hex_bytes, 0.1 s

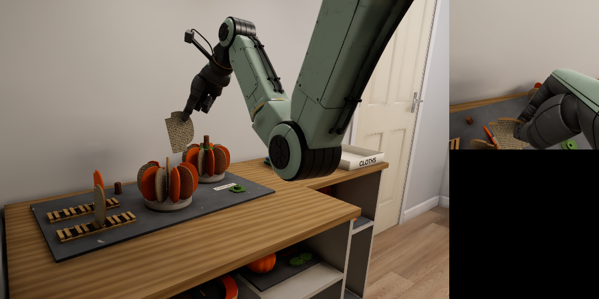R -104 116 862, -48 87 -9, -4 9 100, 0, tips 19 47 149, 22 65 151, 8 52 80, -13 50 72. Base. Camera 386, 1 24 97, 100 -2 0

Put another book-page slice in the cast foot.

77B8AC81D88383C701FFF800800800800800800800800800800800800800800800
